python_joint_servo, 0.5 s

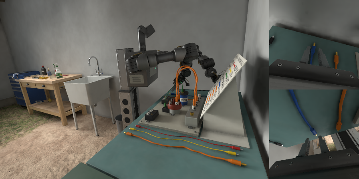R joints 100 -14 -113 97 -39 31 48, 279 141 853, -53 19 -83, -33 -94 0, 30. L joints 98 10 -121 82 -44 -26 -27, 716 82 856, 67 -9 -74, -13 -99 0, 26. Torso joints 659. Base. Camera 457 -1183 1237, -39 88 -26, 92 37 -9
right.servo_j([1.737, -0.240, -1.968, 1.694, -0.685, 0.543, 0.840])
right.gripper.move(0.030)
left.servo_j([1.714, 0.168, -2.114, 1.427, -0.760, -0.462, -0.465])
left.gripper.move(0.026)
torso.move(0.659)
base.move(0.000, 0.000, 0.000)

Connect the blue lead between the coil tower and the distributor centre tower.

right.servo_j([1.585, -0.209, -2.027, 1.577, -0.625, 0.651, 0.724])
left.servo_j([1.629, 0.153, -2.154, 1.350, -0.638, -0.517, -0.545])
